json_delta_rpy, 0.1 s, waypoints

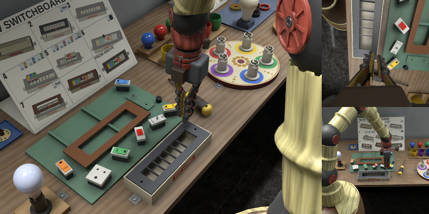R 472 -293 866, 0 1 -100, 97 22 0, 8. Camera 27 243 1533, 51 -52 -68, -72 -69 -1

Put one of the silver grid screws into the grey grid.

{"arm": {"position": {"x": -35.4, "y": 0.7, "z": -5.0}, "rotation": {"roll": -0.1, "pitch": 0.1, "yaw": 21.3}, "grip": 0.04}}
